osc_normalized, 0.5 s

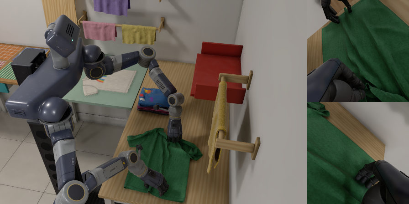R 467 -190 815, 0 0 -100, 100 1 0, 59, tips 15 9 124, 21 83 125, 4 83 125, -13 77 122, -28 79 110. L 504 120 821, -2 21 -98, -9 97 21, 0, tips 15 -38 125, 22 -50 126, 3 -46 125, -12 -47 122, -27 -49 109. Base. Camera 591 -945 1982, -13 75 -64, 99 17 0

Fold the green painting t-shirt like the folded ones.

[0.000, 0.000, 0.000, 0.000, 0.000, 0.000, -0.19, 0.000, 0.000, 0.000, 0.000, 0.000, 0.000, 0.000, 0.000, 0.000, 0.000, 0.000, 0.000, 0.000, 0.000, 0.000, 0.014, 0.031, 0.130, -0.091, -0.015, -0.001, 1.00, 0.000, 0.000, 0.000, 0.000, 0.000, 0.000, 0.000, 0.000, 0.000, 0.000, 0.000, 0.000, 0.000, 0.000, 0.000, 0.000, 0.000, 0.000]
